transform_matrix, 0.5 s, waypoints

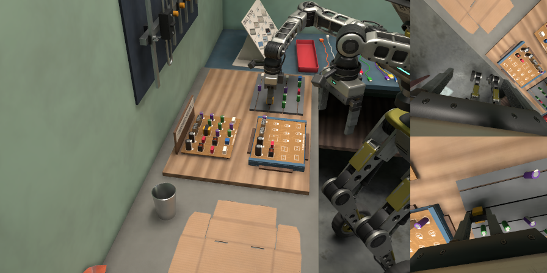R 403 -328 66, 0 0 -100, -52 -85 0, 32. L 490 191 326, 0 0 -100, 0 -100 0, 110. Base. Camera 1054 882 905, -23 -76 -60, -95 32 -3
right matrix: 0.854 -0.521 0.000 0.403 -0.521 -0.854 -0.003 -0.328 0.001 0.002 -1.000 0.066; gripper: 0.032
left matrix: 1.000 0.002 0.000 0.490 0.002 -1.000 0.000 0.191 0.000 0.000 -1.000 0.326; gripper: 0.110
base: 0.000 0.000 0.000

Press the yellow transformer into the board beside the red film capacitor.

right matrix: 0.854 -0.521 -0.001 0.431 -0.521 -0.854 -0.003 -0.261 0.001 0.003 -1.000 0.110; gripper: 0.000
left matrix: 1.000 0.001 0.000 0.490 0.001 -1.000 0.000 0.191 0.000 0.000 -1.000 0.326
